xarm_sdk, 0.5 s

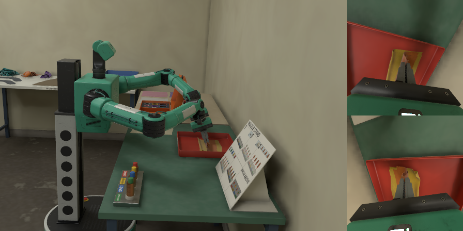R 679 -190 82, 34 0 -94, -94 -9 -34, 3. L 681 26 84, 34 -1 -94, 94 10 34, 2. Base. Camera 433 -2031 713, 3 97 -26, 100 -2 5
right.set_servo_cartesian([679.1, -189.8, 82.1, -160.1, -2.0, -85.0])
right.set_gripper_position(22)
left.set_servo_cartesian([681.0, 25.6, 83.9, 160.1, 2.4, 95.0])
left.set_gripper_position(18)
base.move(0.0, 0.0, 0.0)

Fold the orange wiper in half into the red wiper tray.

right.set_servo_cartesian([650.4, -190.8, 57.6, -158.1, -2.3, -84.9])
right.set_gripper_position(41)
left.set_servo_cartesian([652.2, 26.1, 59.0, 157.9, 2.3, 95.1])
left.set_gripper_position(0)
base.move(0.0, 0.1, 0.0)
